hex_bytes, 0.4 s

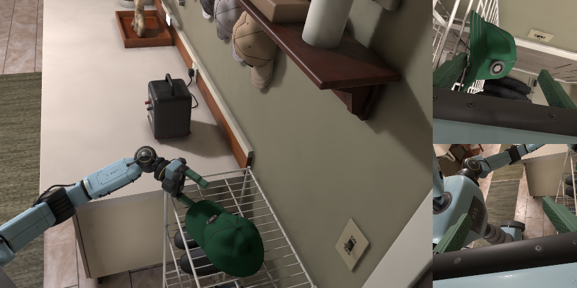R -53 572 205, -55 52 65, 80 12 58, 110. L 39 839 736, 83 12 -55, 9 -99 -7, 110. Camera 1908, 7 65 76, 99 -10 0

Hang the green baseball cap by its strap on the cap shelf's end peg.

8008008008008008000007F380E877800800800000
